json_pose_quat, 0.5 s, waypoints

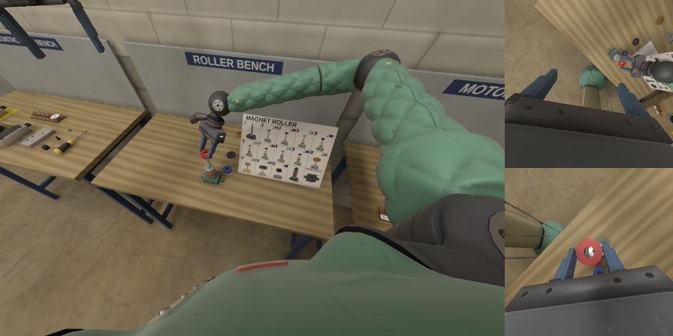R 648 17 208, -23 47 -85, 90 43 0, 47. L 686 238 590, 0 0 -100, 0 -100 0, 110. Base. Head -18 53. Camera 137 -21 733, 57 -19 -80, -31 -95 0
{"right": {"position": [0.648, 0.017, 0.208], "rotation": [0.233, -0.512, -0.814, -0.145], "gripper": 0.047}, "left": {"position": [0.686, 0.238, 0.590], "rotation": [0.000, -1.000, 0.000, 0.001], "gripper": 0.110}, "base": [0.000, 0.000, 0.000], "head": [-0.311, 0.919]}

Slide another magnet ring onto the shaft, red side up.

{"right": {"position": [0.655, 0.025, 0.198], "rotation": [0.229, -0.518, -0.811, -0.147], "gripper": 0.037}, "left": {"position": [0.686, 0.237, 0.590], "rotation": [0.001, -1.000, 0.000, 0.001]}}
